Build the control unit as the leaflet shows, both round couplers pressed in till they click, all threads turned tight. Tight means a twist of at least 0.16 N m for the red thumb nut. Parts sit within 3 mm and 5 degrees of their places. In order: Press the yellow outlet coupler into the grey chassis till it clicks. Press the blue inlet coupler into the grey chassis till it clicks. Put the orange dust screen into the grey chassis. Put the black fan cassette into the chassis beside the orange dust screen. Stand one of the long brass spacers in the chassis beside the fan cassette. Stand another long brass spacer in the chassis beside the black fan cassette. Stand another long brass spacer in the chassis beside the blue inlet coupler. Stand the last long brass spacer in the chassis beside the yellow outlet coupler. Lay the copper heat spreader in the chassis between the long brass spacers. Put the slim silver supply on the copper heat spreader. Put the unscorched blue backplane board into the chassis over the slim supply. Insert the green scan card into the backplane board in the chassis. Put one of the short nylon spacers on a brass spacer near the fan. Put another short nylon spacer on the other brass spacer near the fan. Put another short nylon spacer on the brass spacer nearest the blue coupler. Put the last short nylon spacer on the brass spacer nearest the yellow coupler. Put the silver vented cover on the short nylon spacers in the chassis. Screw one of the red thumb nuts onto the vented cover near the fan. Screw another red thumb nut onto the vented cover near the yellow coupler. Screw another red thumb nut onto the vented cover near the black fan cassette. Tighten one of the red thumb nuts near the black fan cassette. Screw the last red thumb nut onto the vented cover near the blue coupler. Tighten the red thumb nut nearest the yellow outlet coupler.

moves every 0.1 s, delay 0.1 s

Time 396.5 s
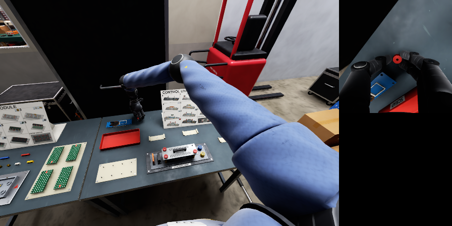C544 R429688438500600501577500436019t500479676i515520677m485520678e510554377 E488543

Rt500504500i500496500m500495500
Rt500499501i500494500m500498500
Rt500501500i500498500
Rt500504498i500498498m500497498
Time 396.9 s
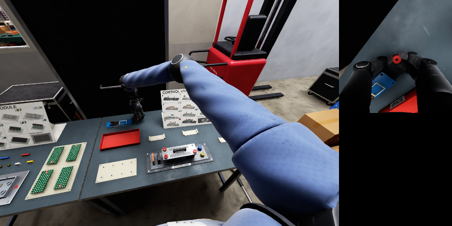C544 R429687438500600500577500436014t500481677i515517679m485518679e510554377 E488543

Rt500507497i500496498m500495498
hold
hold
Rt500506498m500495498
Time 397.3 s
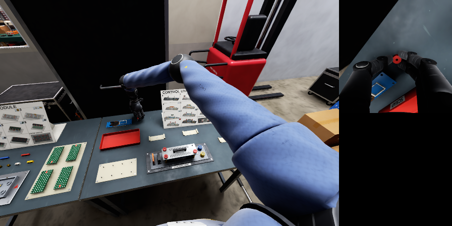C544 R429688438500600500577500436012t500483676i515516678m485517678e510554377 E488543

hold
Ri500496498m500494498
Ri500495498
R501495498500499500500
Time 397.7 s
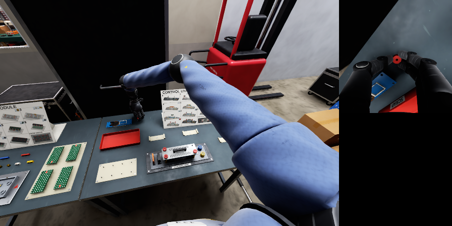C544 R429688438500600501577500436011t500483676i515516678m485517678e510554377 E488543

R503489496500498500500
R511484490500493500500e512482504
R524481479500485500500e529472507
R538481470500478500500e543468509
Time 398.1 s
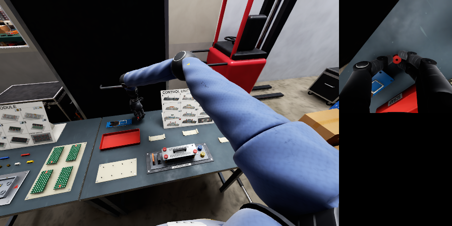C544 R431684436500600501580501440011t500483676i515516678m485517678e514550378 E488543

R545483465499474500500e550470508
R549483462499471500500
R549486461499471499500
R548485461499471499500
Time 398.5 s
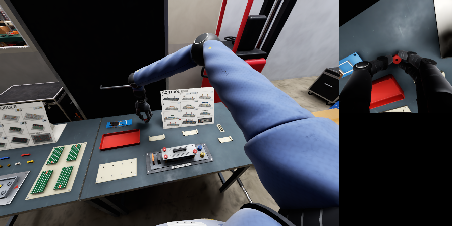C544 R449678423500600501596501472011t500483676i515516678m485517678e535535381 E488543

R548485461499471499500
R549485461499470499500
R550485461498470499500
R549485461498471499500e541473491
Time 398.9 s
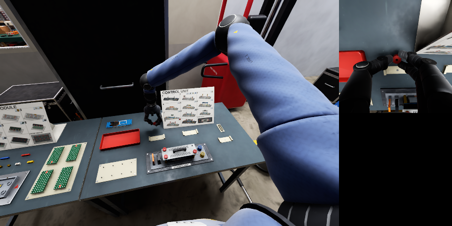C544 R469672407500600502599500514011t500483676i515516678m485517678e555521379 E488543

R549485462499471499500e540473489
R547485462499470499500e540476488
R548485461499470499500e541477486
R549485461499471499500e542478484
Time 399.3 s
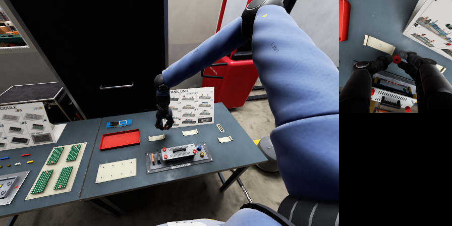C544 R489666391500600502584499554011t500483676i515516678m485517678e572510374 E488543

R548485462499471499500e542479482
R547487463498472499500e550493483
R543489465499474499500e562516485
R536495471499478499500e564534488
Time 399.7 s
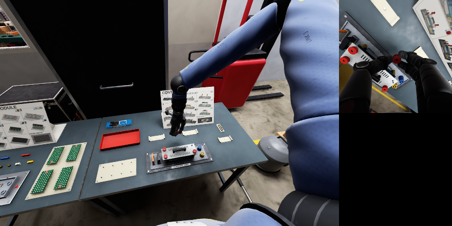C544 R509660375500600501555499583011t500483676i515516678m485517678e591501366 E488543

R529503477499482499500e554542491
R519508485499488499500e536538495
R508509492500494499500e519530499
R501507497e510519500
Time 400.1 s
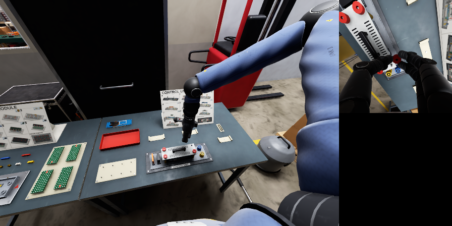C544 R521661365499600501531500595011t500483676i515516678m485517678e612515362 E488543

Re504509500
hold
hold
hold
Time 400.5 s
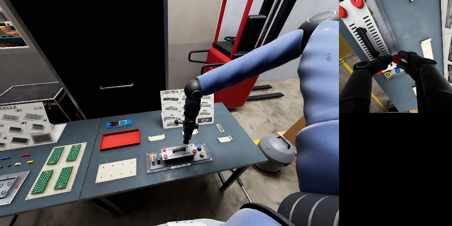C544 R522663364500600501529499596011t500483676i515516678m485517678e614520362 E488543

R505499495e514513495
R510500490e523521492
R516501486e527518489
R517500486
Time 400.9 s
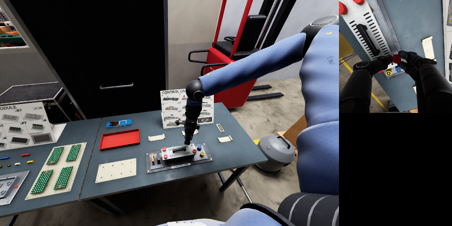C544 R525663362500600501530499596011t500483676i515516678m485517678e621525359 E488543

R513502489
R506504493
R501506497
R499506499
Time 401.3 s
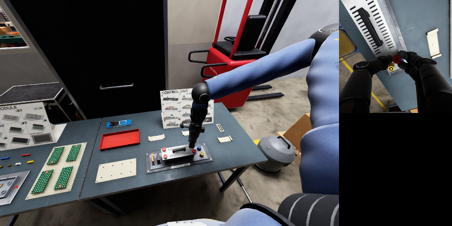C544 R529664359500600501530499596011t500483676i515516678m485517678e624527357 E488543

R499505499t500507497i500496499
R500504499
hold
hold
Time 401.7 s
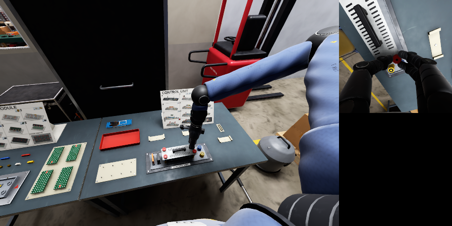C544 R530667358500600501530499596011t500483676i515516678m485517678e624528358 E488543

R499499499
hold
R499499499500503500500t500509497i500495498m500494498
R499499499500518500500t500512495i500492497m500491497
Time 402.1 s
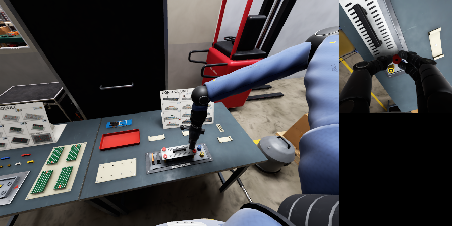C544 R529667358500600501530499595011t500483676i515516678m485516678e624529358 E488543

R499499499500534500500t500513495e505504498
R499499499500544500500m500490497
R499499499500548500500e505504498
R499499499500550500500
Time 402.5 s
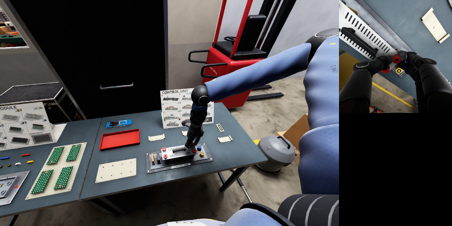C544 R529667359500600501572500569010t500483676i515515677m485516678e624530358 E488543

R499499499500549500500
R500499500500549500500e505506498
R500499499500549500500
R500499499500549500500e504504498
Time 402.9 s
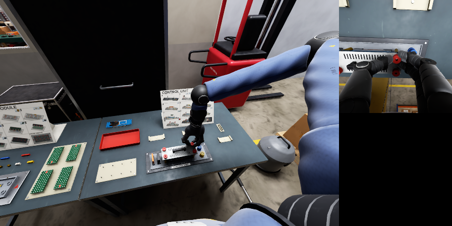C544 R529667359500600500600500505010t500483676i515515677m485516678e625532358 E488543

R500499499500550500500
R500499499500549500500
R500499499500549500500e507506497
R501499499501549500500
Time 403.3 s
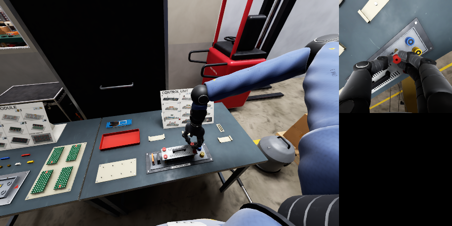C544 R529667360500600500579500438010t500483676i515515677m485516678e626534357 E488543

R501499498501549500500e506503497
R501499498500549500500
R501499498500549500500
R501499498500550500500e506505497
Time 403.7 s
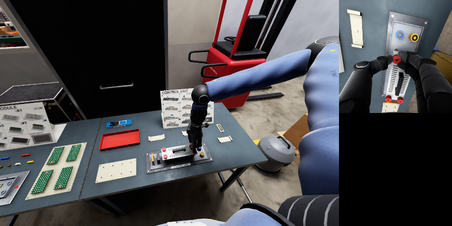C544 R530667360500600501519501402010t500483676i515515677m485516678e627535357 E488543

R500499498500549500500
R500499497500549500500
R500499497500549500500e506506497
R500499497500549500500
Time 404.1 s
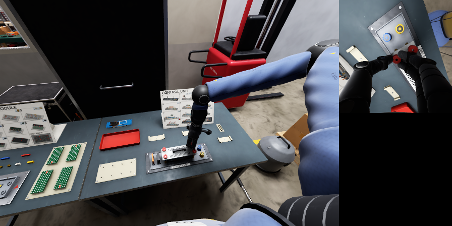C544 R530667360500600501450501413010t500483676i515515677m485516678e628537356 E488543

R500499497500550500500e506505497
R500499497500549500500
R500499497500550500500e503503498
R499499497500550500500
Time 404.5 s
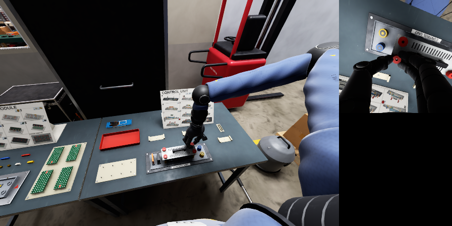C544 R531667359500600501405500468010t500483676i515515677m485516678e629539356 E488543

R499499497500550500500
R499499497500549500500e506505497
R499499497500549500500
R498499497500548500500e504504498
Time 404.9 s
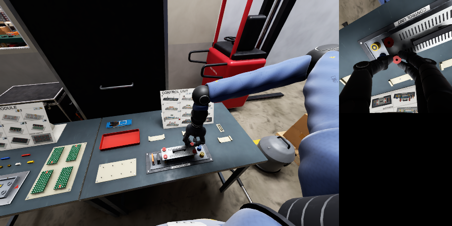C544 R530667359500600500408500538010t500483676i515515677m485516678e629540355 E488543

R498499498500549500500
R498499498500549500500e504504498
R498499498501547500500
R498499498501539500500
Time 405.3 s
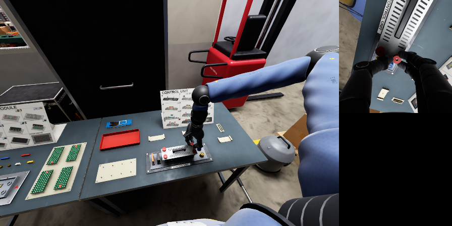C544 R530667358500600501462499593010t500483676i515515677m485516678e630542356 E488543

R499499499500523500500
R499499499500508500500
hold
R500499499500500500500
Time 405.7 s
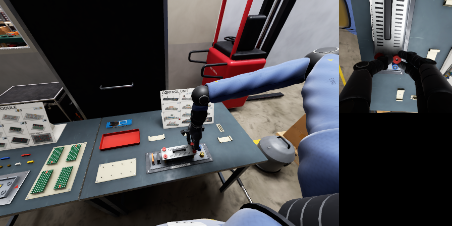C544 R530667358500600501482499598010t500483676i515515677m485516678e630543356 E488543

Rt500508497i500496499m500494498
R499499499500499500500t500502500i500499500m500498500e501497499
R499498499500494500500t500499500i500501500m500501500
R499496499500479500500t500498500i500502500m500502500
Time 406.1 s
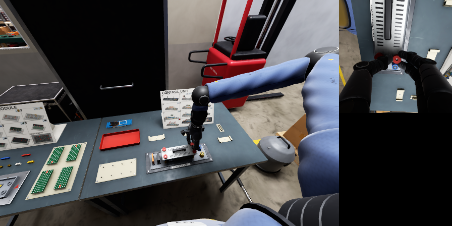C544 R530668358500600501481499598012t500482676i515516678m485517679e630543356 E488543

R499495499500464500500t500497499i500503499m500504499
R499493499500455500500t500495500i500505500m500506500e503496497
R499493499500451499500t500494500i500505500m500506500e501493499
R499495499500450499500t500496500m500504500e501495499
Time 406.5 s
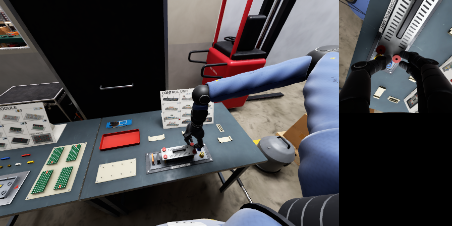C544 R530665358500600501428499569023t500477676i515521678m485523678e629540355 E488543

R500497499500451500500m500501500e502497497
R500499500500452500500
R500498500500452500500e501498498
R499499500500452499500t500500501
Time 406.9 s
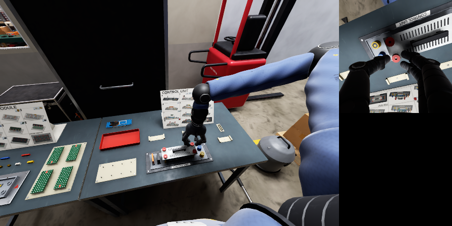C544 R530665359500600501401500514026t500475676i515523678m485524678e630538355 E488543

R499499500500452499500e500497500
R499499500500452500500
R498498499500452500500e503498498
R498499499500451500500
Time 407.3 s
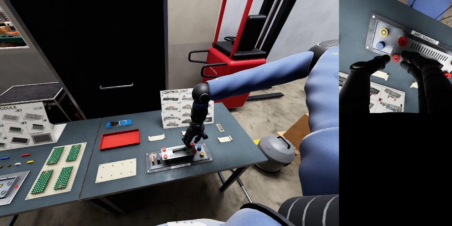C544 R530665359500600500415500447026t500475677i515523678m485524678e629537356 E488543

R498499499500450500500e501496499
R499499499500450500500
R499498499501450499500
R498498499501450499500e501497500
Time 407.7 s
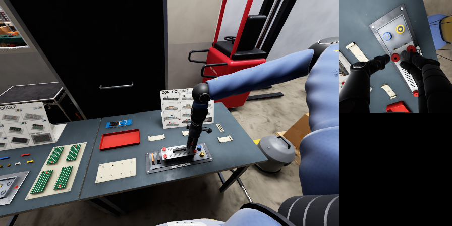C544 R530665359500600500472500404026t500475677i515523678m485524678e628535356 E488543

R498498499500450500500
R498498499500449500500e500496499
R498499498500449500500
R498499498500449500500e501497499
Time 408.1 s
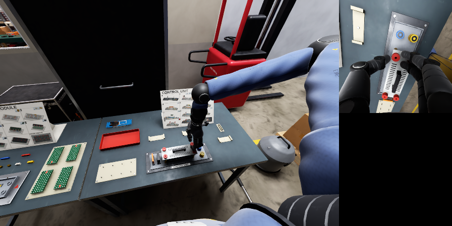C544 R529665359500600501544501410026t500475677i515523678m485524678e627534356 E488543

R499499498500450499500
R499498498500450499500e499497500
R499498498500451500500
R499499498500451500500e503497498
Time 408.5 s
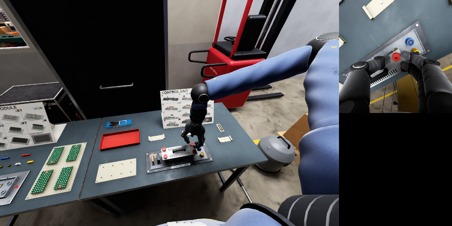C544 R529665359500600500593500462026t500475677i515523678m485524678e626532357 E488543

R499499498500450500500
R499500498500451500500e500497499
R499502498500451500500
R499503498500451500500t500506500i500495500m500495500
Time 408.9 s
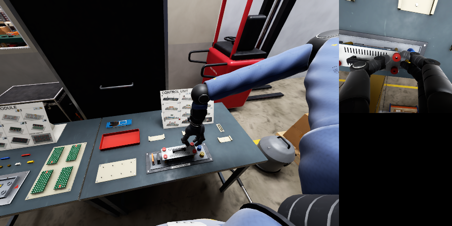C544 R529665359500600501594500533026t500475677i515523678m485524678e625531357 E488543

R500503498500452500500e501500499
R500503498500452500500t500506500i500495500m500495500
R500501498500453500500t500506500i500495500m500495500
R500500498500456500500t500506500i500495500m500495500e502499498
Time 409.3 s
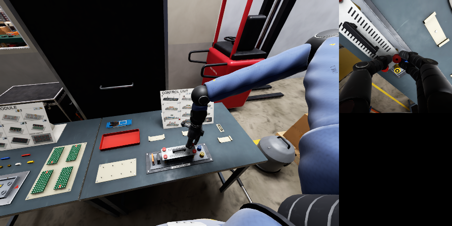C544 R529667358500600500551500586015t500481677i515518678m485519678e624530358 E488543

R499499498500484500500t500502499i500499499m500499499
R498499499500519500500t500507497i500495498m500496498
R498499499500542500500t500511494i500491496m500491496e502505499
R499499500500549500500t500513494i500490496m500488496
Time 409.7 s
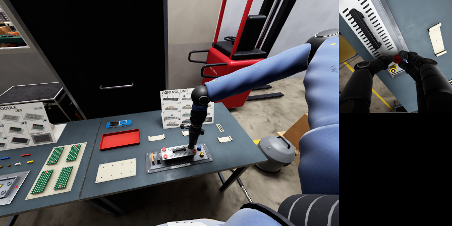C544 R529667358500600500546500589012t500484677i515517678m485518678e624530358 E488543

R499498500501550500500
R499498499501551500500t500513495i500490497e504506498
R499498499500551500500
R499498499500551500500e505504498
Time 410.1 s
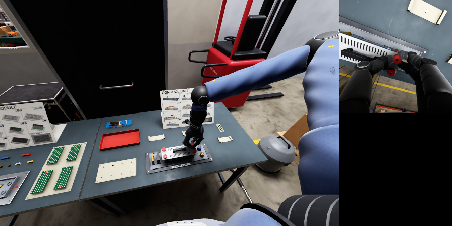C544 R529667359500600501593500535010t500484676i515516678m485516678e625532358 E488543

R500498499500550500500
R500498499500551500500e504504498
R500498499500550500500
R500499498500550500500
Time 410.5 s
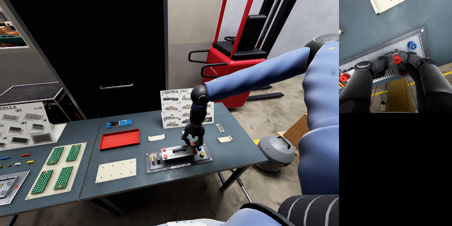C544 R529667359500600501593500464010t500484677i515516678m485516678e625534357 E488543

R500499498500551500500e507505497
R501498498500551500500
R500498498500551500500
R500499498500550500500e506506497
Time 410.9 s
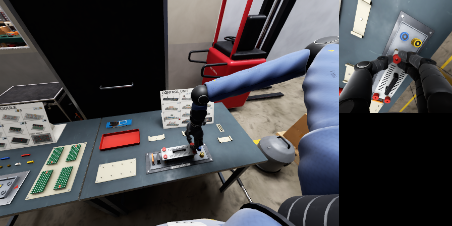C544 R529667360500600501545501411010t500483677i515515678m485515678e626535357 E488543

R500499497500550500500
R500498497500550500500e506505497
R500499497500550500500
R500499497500551500500e506505497
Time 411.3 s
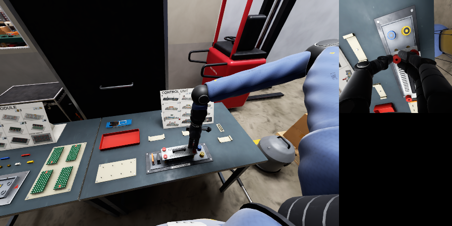C544 R530668360500600501465501406010t500483677i515515678m485515678e628538356 E488543

R500498496500550500500
R499498496500550500500e504504498
R499499496500549501500e504503497
R499499496500549501500
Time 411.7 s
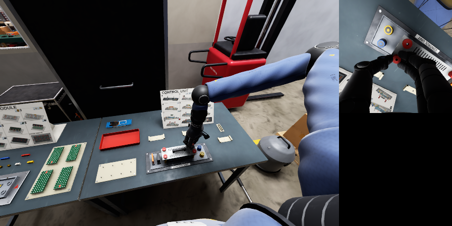C544 R530668359500600501412501453010t500483677i515515678m485515678e628539356 E488543

R499498496500548500500
R499499496500548500500e504505498
R498499497500548501500e504504497
R498498497500549501500
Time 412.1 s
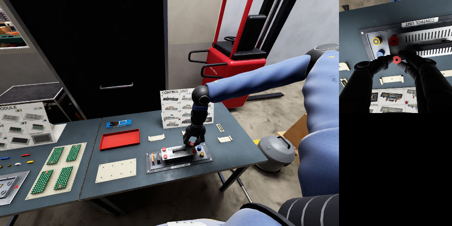C544 R530668359500600501401500512010t500483677i515515678m485516678e629540356 E488543

R498499497500549500500
R498499497500549500500e502505499
R498498497500548500500
R498499497500547501500e506504496
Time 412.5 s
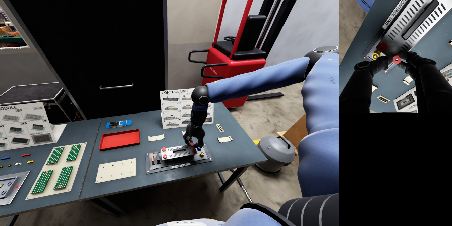C544 R530668358501600501433500574010t500483677i515515678m485516678e629542356 E488543

R498499498500547501500
R498498498500534500500
R498499498500516500500
hold
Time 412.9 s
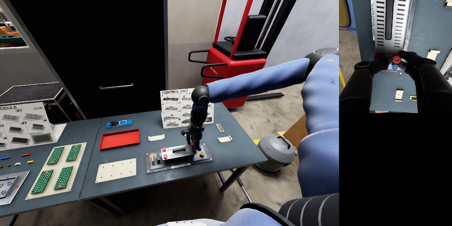C544 R530668358500600500482500598010t500484677i515516678m485516678e630543356 E488543

hold
Rt500510496i500494498m500493498
Rt500503499i500498499m500498499
R498498499500495500500t500499500i500501500m500501500
R498496499500480500500t500498500i500502500m500502500e500495499
R499494499500466500500t500497500i500503500m500503500
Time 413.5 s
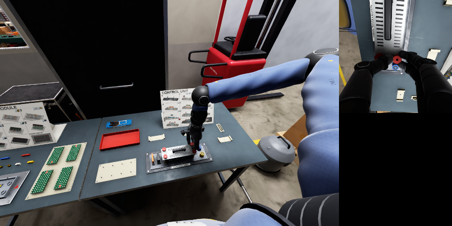C544 R530668358500600500481500598012t500483677i515517678m485517678e630543356 E488543

R499493499500456500500t500495500i500504500m500504500
R499493499500451500500t500493499i500505500m500506499e503495497
R500495500500450499500t500495500e501495499
R500497500500451499500t500498500m500502500e501497499
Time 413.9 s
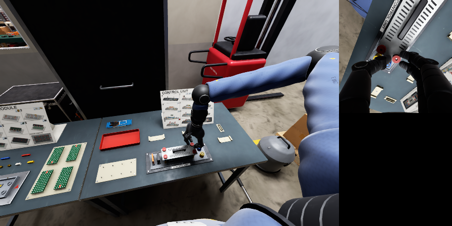C544 R530666358500600500429499571022t500477677i515521678m485522678e630541355 E488543

R500499500500452500500
R499499500500452500500e502499498
R499498500500452500500m500499500
R499498499500452499500e500496500
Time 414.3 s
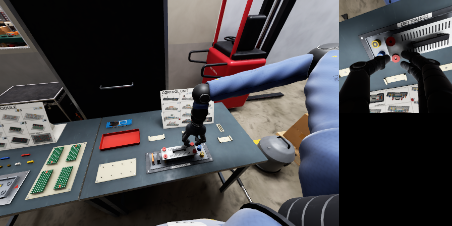C544 R530665359500600500400500508027t500475677i515523678m485524678e630539355 E488543

R499499499500452499500
R499499500500451500500e500496499
R499499500500451500500
R498498499501450500500
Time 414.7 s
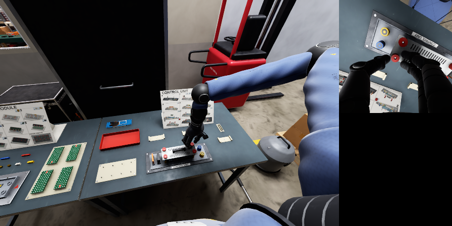C544 R530665359500600500425500434026t500475677i515523678m485524678e628537356 E488543

R498499498500450500500e501499499
R498499499500450500500
R498498500500450500500e500496499
R498498499500449500500
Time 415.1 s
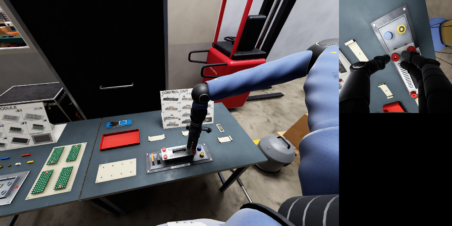C544 R529665359500600500478500402026t500475677i515523678m485524678e628536356 E488543

R498498499500450500500
R499499498500449500500e499497499
R499499498501450500500
R498498498501450500500
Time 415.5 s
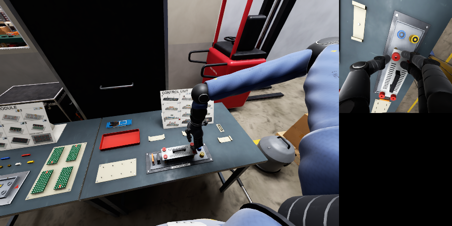C544 R529665359500600500549500413026t500475677i515523678m485524678e627535357 E488543

R499499498500450499500e500498500
R499499498500449499500
R498499498500449500500e501496499
R499498498500450500500
